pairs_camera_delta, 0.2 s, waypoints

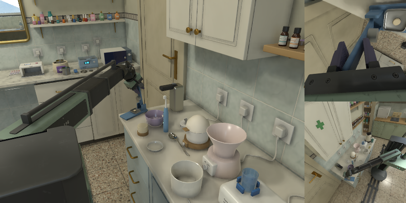R -79 -73 1362, 41 61 68, -60 74 -30, 31. Base. Camera 652, -3 -91 -42

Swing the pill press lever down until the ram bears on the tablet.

position x=-4 y=-7 z=-7 rotation rx=+3.7 ry=+1.5 rz=-3.6 grip=-31 | base forward=+0 left=+0 turn_left=+0.0
